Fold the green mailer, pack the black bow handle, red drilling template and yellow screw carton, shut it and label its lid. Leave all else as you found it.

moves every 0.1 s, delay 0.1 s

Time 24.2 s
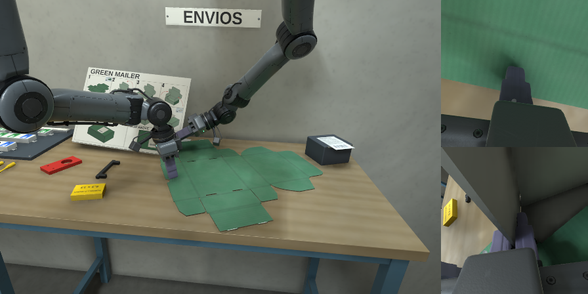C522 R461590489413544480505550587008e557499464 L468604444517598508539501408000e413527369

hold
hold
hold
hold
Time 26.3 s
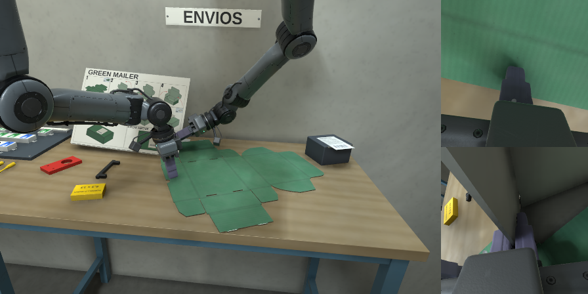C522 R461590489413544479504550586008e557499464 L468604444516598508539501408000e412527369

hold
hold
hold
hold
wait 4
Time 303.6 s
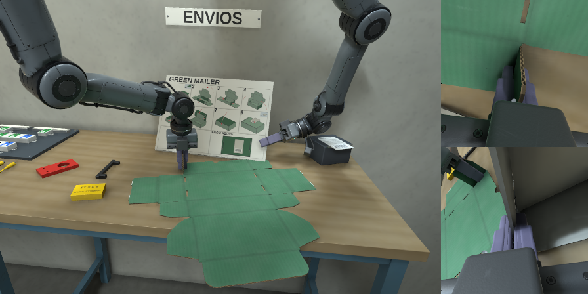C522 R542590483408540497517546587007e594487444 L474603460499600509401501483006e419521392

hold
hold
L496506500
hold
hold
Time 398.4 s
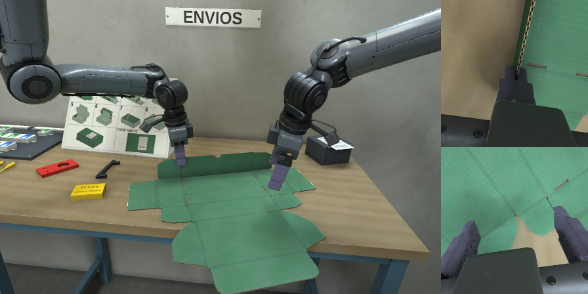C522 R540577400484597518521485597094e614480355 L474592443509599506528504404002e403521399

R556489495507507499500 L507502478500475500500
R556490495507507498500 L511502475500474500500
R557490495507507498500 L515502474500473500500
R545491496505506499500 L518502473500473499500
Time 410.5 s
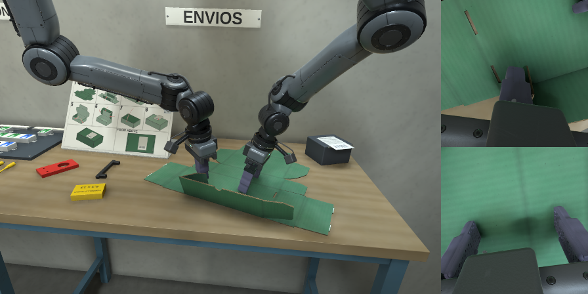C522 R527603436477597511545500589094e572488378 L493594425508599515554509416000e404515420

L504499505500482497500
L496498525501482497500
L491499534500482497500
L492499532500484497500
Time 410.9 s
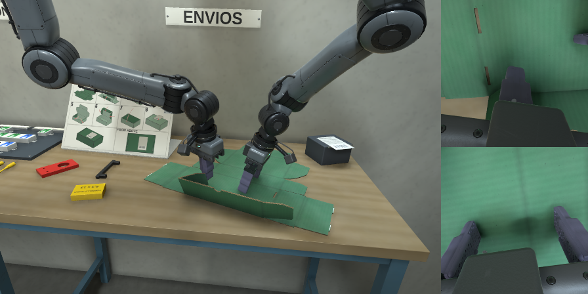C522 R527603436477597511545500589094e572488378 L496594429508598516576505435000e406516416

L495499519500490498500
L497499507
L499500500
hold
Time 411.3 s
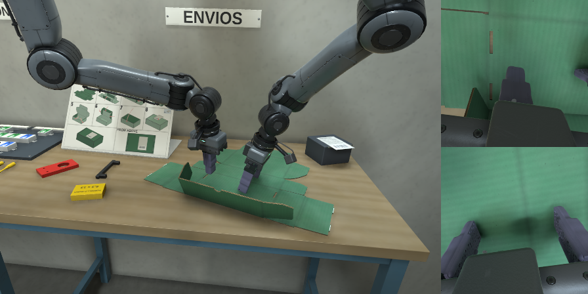C522 R527603436477597511545500589094e572488378 L498594436508599515584502445000e409516415

hold
L482502511500498498536
L464503521499496496500
L457504525498496496500e483498498
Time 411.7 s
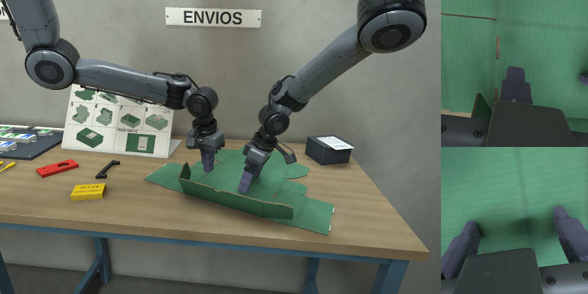C522 R527603436477597511545500589094e572488378 L495595441509599514585500447000e407516416

L462506525498496495500
L468509531499496495500
L477512533499496496500
L486513533499497496500
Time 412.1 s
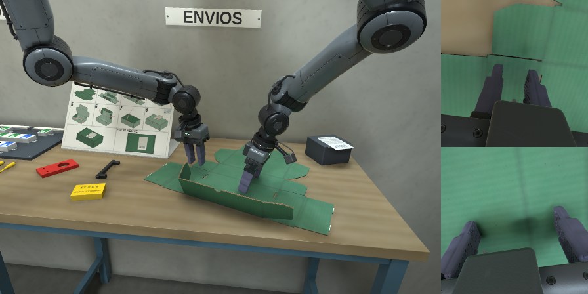C522 R527603436477597511545500589094e572488378 L486598459514599510588492452035e403515419

L492512528499497497500
L497511516
L503509505
L507506500
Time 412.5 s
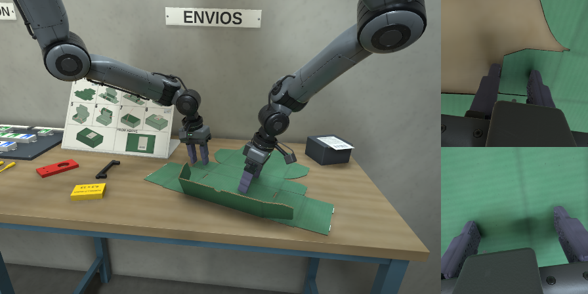C522 R527603436477597511545500589094e572488378 L488603469516598507589489456036e410513425

L509502500
L509502499
L509502499
hold
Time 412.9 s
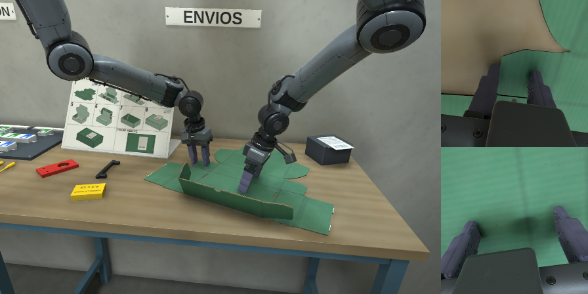C522 R527603436478597511545500589094e572488378 L489604469514599508589491456038e412512425

hold
L508499499
L509495500
L510489500
L511484499
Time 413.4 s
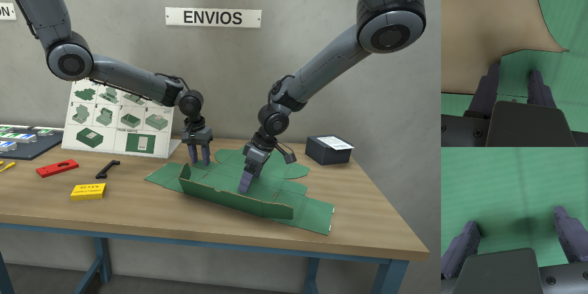C522 R527603436478597511545500589094e572488378 L489603469514599508589491456038e412513425

L512484498
L513484498
L515485498
L514488498
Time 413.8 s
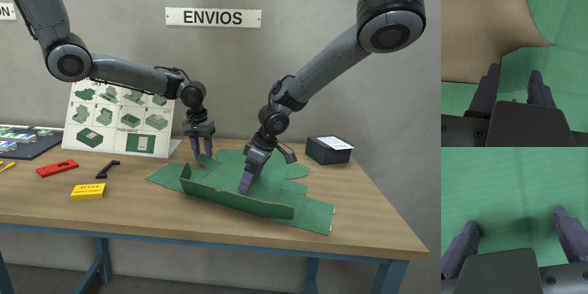C522 R527603436478597511545500589094e572488378 L491595468514599508589491456038e411513424

L501501498500500497500e496499500
L488514498
L486521498
L490521499
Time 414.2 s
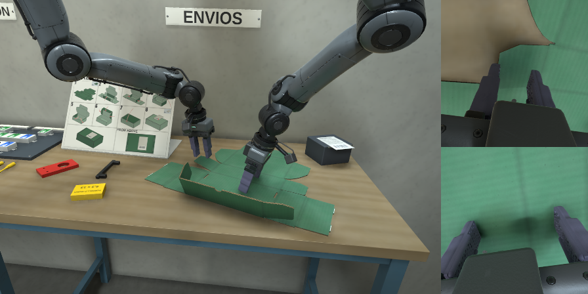C522 R527603436477597511545500589094e572488378 L490597468516598507589489456036e410513424

L495516500
L500510500
L505503500
L508495499
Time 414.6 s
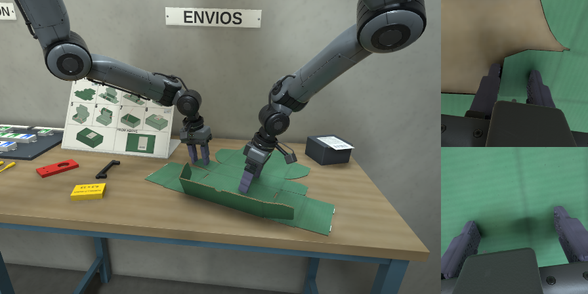C522 R527603436477597511545500589094e572488378 L489603469516598507589488456036e411512425

L511483499
L517474499
L526471499500501495500
L533474498500501492500
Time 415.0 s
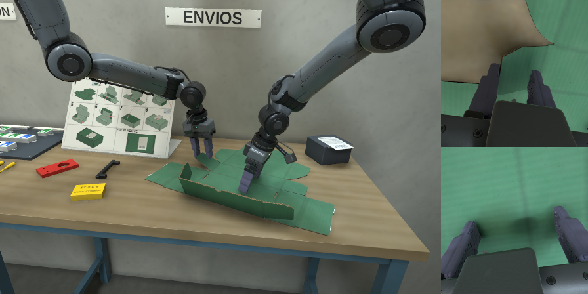C522 R527603436478597511545500589094e572488378 L492595467516598507589489456037e412513424

L536485498500500491500
L536496498500499492500
L533503499500500495500
L530508499500500497500
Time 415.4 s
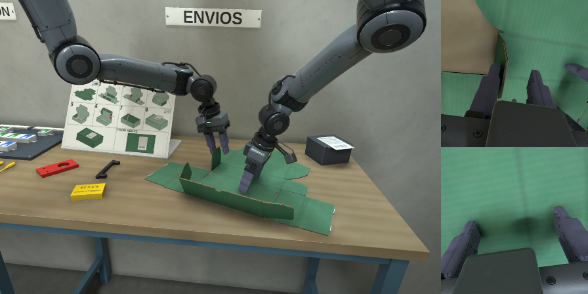C522 R527603436477597511545500589094e572488378 L507589460526596502587477457036e417514420

L525512499
L522515499
L517518500
L510516498
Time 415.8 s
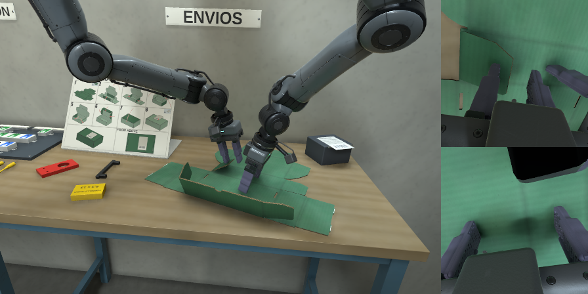C522 R527603436477597511545500589094e572488378 L517595455528596501587476457036e425513420

L495499494502500501500
L483482488503500502500e476508484
L475484479503499503500
L474492472503499504500
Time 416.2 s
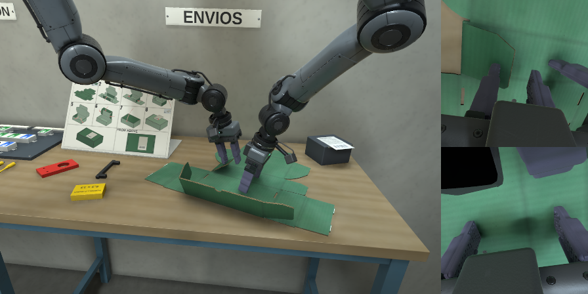C522 R527603436477597511545500589094e572488378 L513593453527596505587478456036e422514419

L475498467502500504500
L477500469502500503500
L485500481
L494500493
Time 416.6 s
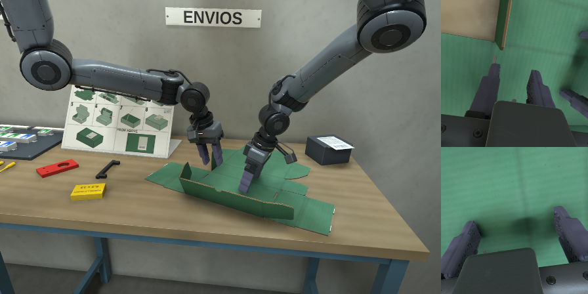C522 R527603436477597511545500589094e572488378 L498592445524596510588483455036e405516414

hold
hold
hold
hold
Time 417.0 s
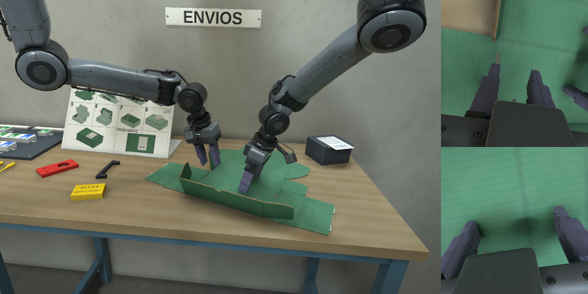C522 R527603436477597511545500589094e572488378 L498592445525596510588482456036e403517413

hold
L498500500
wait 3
L476503497499500501500
L452505495498500502500
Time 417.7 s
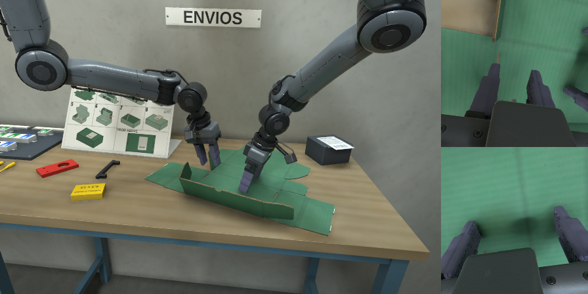C522 R527603436477597511545500589094e572488378 L498592445524596510588482456036e403517413

L443506493498500502500e471495486
L447505493498500502500e472494489
L447507493497501503500
L450510492
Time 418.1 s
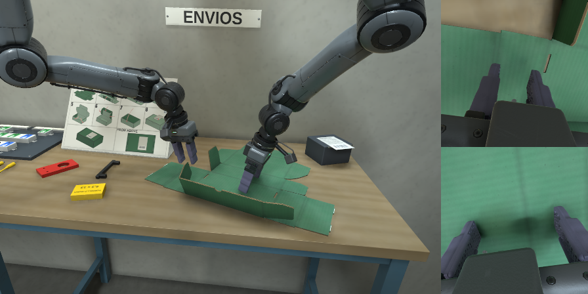C522 R527603436477597511545500589094e572488378 L477594453521597509589485456036e390515413

L461517489498500502500
L473522488498500502500
L489518493
L499511498
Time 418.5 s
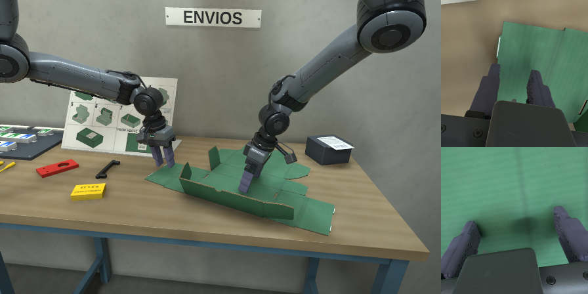C522 R527603436477597511545500589094e572488378 L459601456517598507589488455036e381512413

L508505500
L511502499
L510502499
L510501499
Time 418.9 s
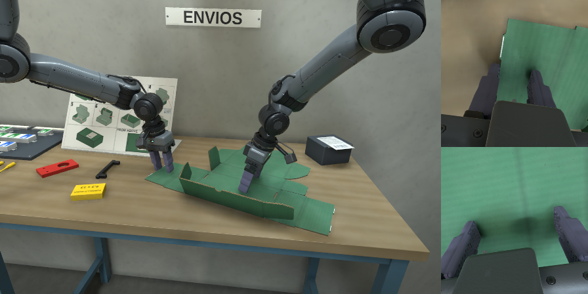C522 R527603436478597511545500589094e572488378 L460604456515599508589490456038e382513413

hold
hold
L510497499
L511493499
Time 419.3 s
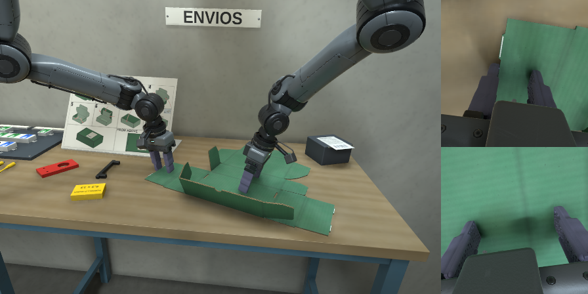C522 R527603436478597511545500589094e572488378 L460604456514599508589491455038e382513413

L512488499
L513484500
L514485500
L515487500
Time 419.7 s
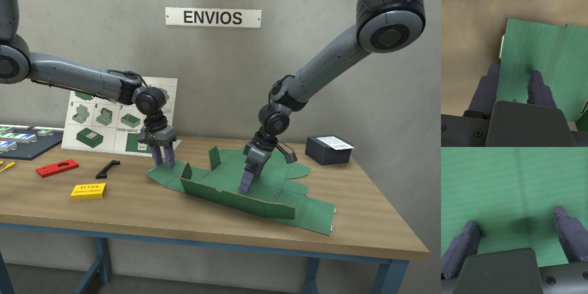C522 R527603436478597511545500589094e572488378 L461598455514599508589491455038e382513412

L516488500
L518489499
L520490499
L517493499
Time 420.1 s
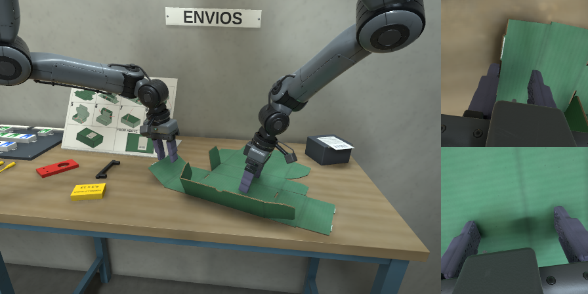C522 R527603436478597511545500589094e572488378 L464593454514599508589491455037e384514411

L497506499
L477517499e483493501
L476522499
L485521500
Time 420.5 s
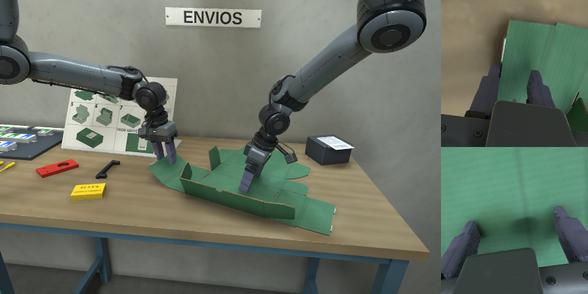C522 R527603436478597511545500589094e572488378 L461596455516598508589489455036e382513412

L493517499500500500500
L498513499
L504507499
L508500500
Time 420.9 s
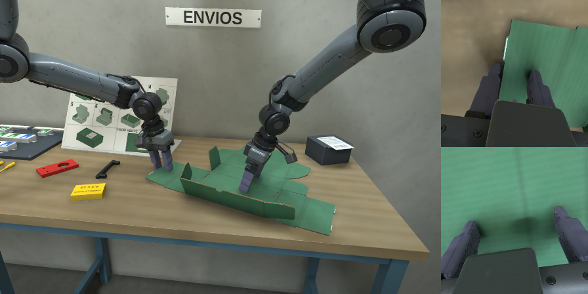C522 R527603436478597511545500589094e572488378 L459604456516598507589489455036e381512413

L508491499
L510481499
L514472499502500499500
L518466499504500498500
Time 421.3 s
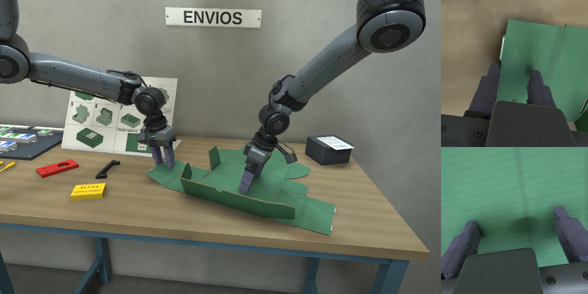C522 R527603436478597511545500589094e572488378 L461598455515599508589490456037e382513412

L523464499508500498500
L526463499511499499500
L530465499512499499500e485493501
L533469499513499499500e481490515
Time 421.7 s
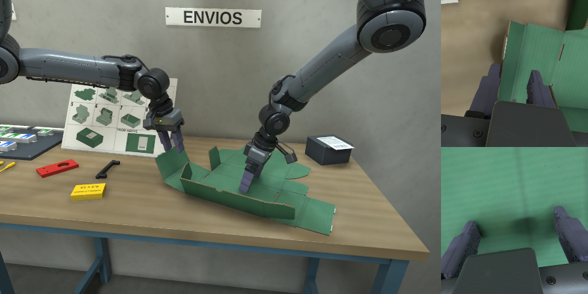C522 R527603436478597511545500589094e572488378 L471582450521596519589489455036e379512409

L536475499513498499500e483489527
L532479498511498499500e489488535
L511473498508499499500
L491468498505500500500
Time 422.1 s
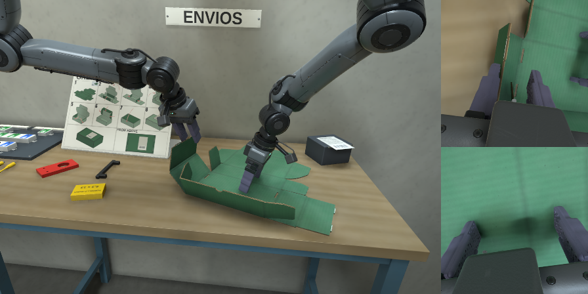C522 R527603436477597511545500589094e572488378 L483570444529589535589489455036e378508422

L489479498502500500500
hold
L499500499
hold
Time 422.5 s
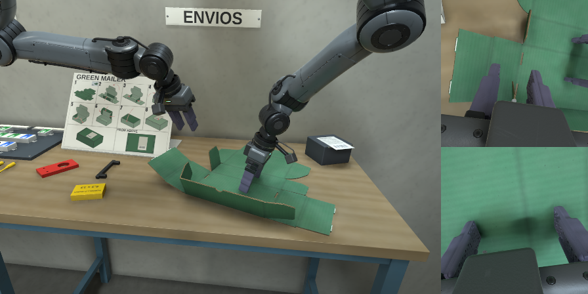C522 R527603436478597511545500589094e572488378 L480563445530588537589489455036e373505424

R499505497501500501460 L500502500500502500540
R504485495503500499460 L511509505500512502540
R510463490505500497460 L523515509499523504540
R519456480506500497500 L531517511498528505540
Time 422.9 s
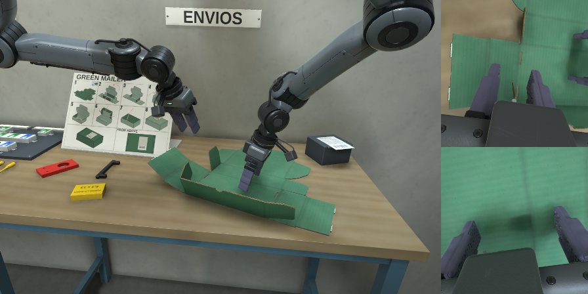C522 R527598434480597513545497589094e574487376 L484565445533588534582491444036e375506423

R524464466505500496460 L530518511498529505540e527509518
R527476456505501496460 L528518510498529505540
R528484454506501497460 L527518510498529505529
R532492451505500496460e534488471 L528520509498529504500
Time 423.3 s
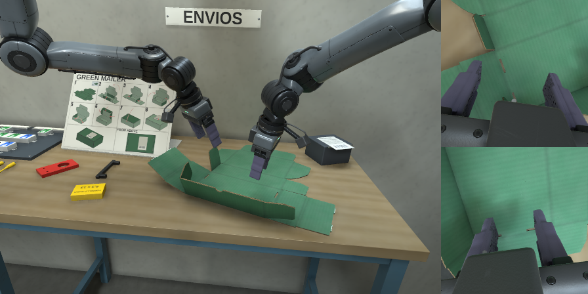C522 R530584416489598519545488589039e588479362 L498573444537591519550497414086e389510424

R531497454504500496468e529489472 L526522508498529504500
R518499473503500498500e517494481 L522524508499528505500
L520526506499528505500
L516528506498528505500
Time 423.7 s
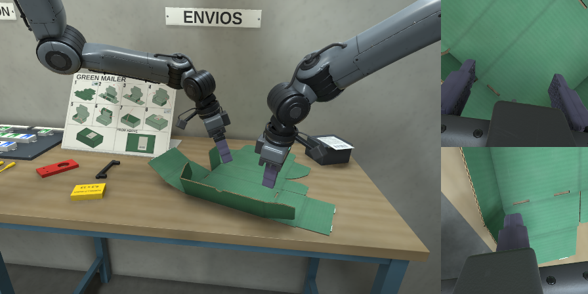C522 R533582397495598522544483588000e594475346 L509584442535594503508501400093e406510431

L515530505498529505500
L515531503498529505500
L513530503499526505500
L507524503500516503500
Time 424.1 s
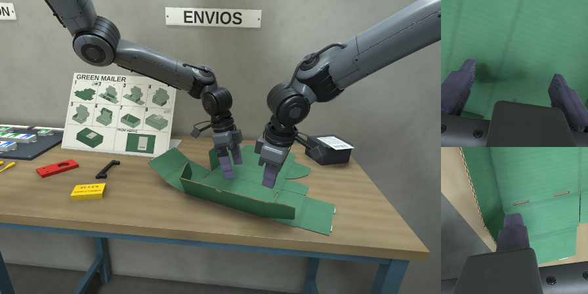C522 R533582397495597522544483588000e594475346 L517597441526596490464500407093e426505436

L501518501
L497514499
L499510500
L499509500
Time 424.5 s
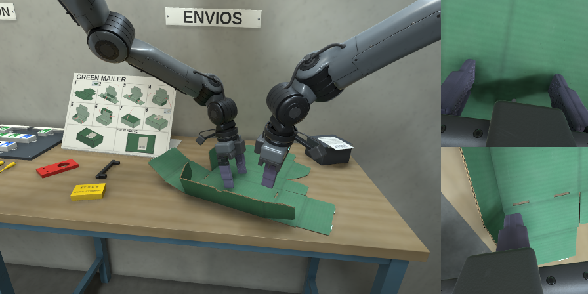C522 R533582398495597522544483588000e594475346 L518603441523597488455500411093e435502435

hold
hold
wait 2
R512499484500501496500
R523499469500502492500
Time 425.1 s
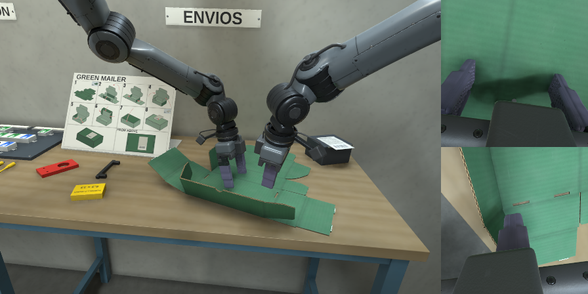C522 R533582397496598522544482588000e594475346 L518603441523597489455500411093e436502435

R526505464500502491500
R524513469500501492500
R516523481500501495500
R508528496500502498500e492511503
